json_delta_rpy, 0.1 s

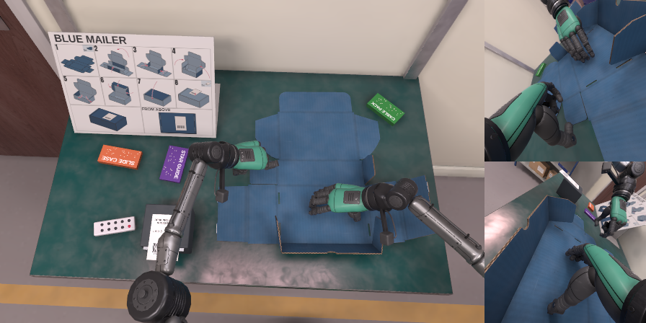R 523 -27 795, 2 4 -100, 17 98 4, 96, tips 15 -15 122, 22 106 124, 4 102 125, -12 107 122, -28 103 103. L 634 185 828, 16 -6 -99, -17 98 -9, 30, tips 16 -16 107, 16 -78 108, 6 -43 74, -10 -40 66, -22 -39 60. Base. Camera 210 210 1848, 40 1 -91, 2 -100 0

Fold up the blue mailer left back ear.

{"right": {"grip": 0.92, "middle": {"middle_x": 0.0, "middle_y": 1.1, "middle_z": 1.0}}, "left": {"position": {"x": 1.2, "y": 0.5, "z": -11.1}}}
